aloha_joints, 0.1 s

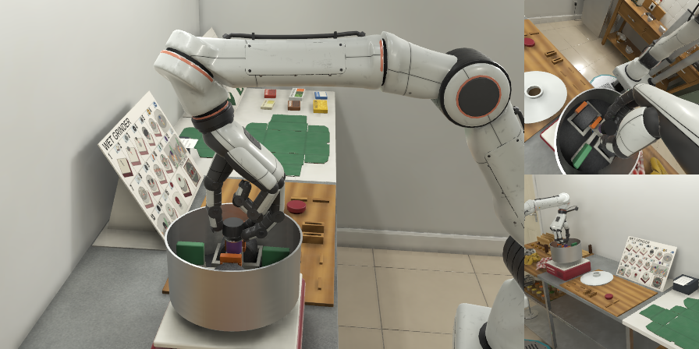R joints -18 24 67 -60 144 117, 577 137 1040, 24 9 -97, -88 -39 -26, 31, tips 22 41 177, 35 94 178, 9 92 178, -15 61 79, -31 59 72. Torso joints 398. Base. Camera 264 991 1541, 27 -87 -41, -95 -30 1
[-0.317, 0.425, 1.162, -1.050, 2.514, 2.044, 0.23, 0.022, 0.041, 0.177, 0.035, 0.094, 0.178, 0.009, 0.092, 0.178, -0.015, 0.061, 0.079, -0.031, 0.059, 0.072, 0.398, 0.000, 0.000, 0.000]

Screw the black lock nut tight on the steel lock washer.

[-0.267, 0.449, 1.126, -0.897, 2.516, 2.428, 0.12, 0.025, 0.055, 0.173, 0.033, 0.085, 0.176, 0.009, 0.086, 0.176, -0.015, 0.062, 0.079, -0.031, 0.059, 0.072, 0.398, 0.000, 0.000, 0.000]
